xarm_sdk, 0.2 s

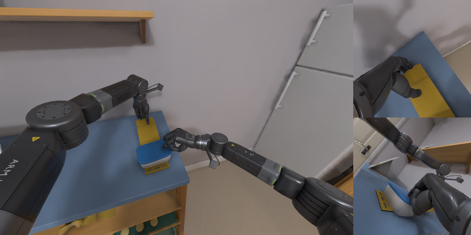R 502 98 920, 0 83 -56, 0 56 83, 0, tips 21 45 80, 18 48 125, 6 44 74, -10 40 67, -22 39 60. L 692 227 918, -28 -14 -95, -86 -41 31, 69, tips 15 -5 125, 21 -89 125, 4 -88 125, -12 -89 121, -28 -90 109. Base. Head 5 28. Camera 144 9 1324, 82 8 -57, 9 -100 -1
right.set_servo_cartesian([502.0, 97.6, 919.6, 124.1, -0.2, 179.8])
right.set_gripper_position(0)
right.move_thumb(21.5, 44.6, 80.4)
right.move_index(17.5, 47.9, 124.5)
right.move_middle(6.1, 43.9, 74.1)
right.move_ring(-10.0, 40.2, 66.6)
right.move_little(-22.4, 38.9, 59.8)
left.set_servo_cartesian([692.5, 227.2, 918.1, 162.0, -0.4, -64.3])
left.set_gripper_position(608)
left.move_thumb(14.9, -4.9, 124.8)
left.move_index(20.8, -88.8, 125.5)
left.move_middle(4.3, -88.2, 125.0)
left.move_ring(-12.4, -89.0, 121.5)
left.move_little(-27.5, -89.9, 109.0)
base.move(0.0, 0.0, 0.0)
head.move(5.1, 28.0)

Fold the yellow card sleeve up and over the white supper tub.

right.set_servo_cartesian([501.0, 96.6, 913.5, 124.2, -0.1, 179.7])
right.move_thumb(22.2, 45.2, 81.2)
right.move_index(17.5, 48.4, 124.7)
right.move_middle(6.1, 43.9, 74.0)
right.move_ring(-10.0, 40.2, 66.5)
right.move_little(-22.4, 38.7, 60.0)
left.set_servo_cartesian([692.4, 226.9, 918.2, 162.1, -0.5, -64.3])
left.set_gripper_position(607)
left.move_thumb(15.0, -4.9, 124.8)
left.move_index(21.1, -89.5, 125.2)
left.move_ring(-12.4, -89.2, 121.5)
left.move_little(-27.7, -91.1, 108.9)
base.move(-0.2, -0.1, 0.0)
